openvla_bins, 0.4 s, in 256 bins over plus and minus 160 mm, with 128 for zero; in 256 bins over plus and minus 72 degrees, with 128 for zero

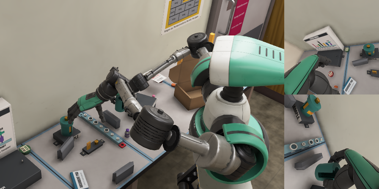R -104 35 1809, 3 53 85, -95 -25 19, 43, tips 16 16 125, 25 74 125, 6 75 126, -10 43 56, -22 42 51. L -204 90 1414, -9 80 59, 100 9 3, 96, tips 15 12 123, 21 -106 124, 4 -106 125, -13 -107 122, -28 -104 102. Base. Camera 1220, 9 -81 -58

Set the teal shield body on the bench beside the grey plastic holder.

125 161 82 128 135 133 75 128 128 128 128 128 128 128 128 128 128 128 128 128 128 128 128 128 128 128 128 128 255 128 128 128 128 128 128 128 128 128 128 128 128 128 128 128 128 128 128
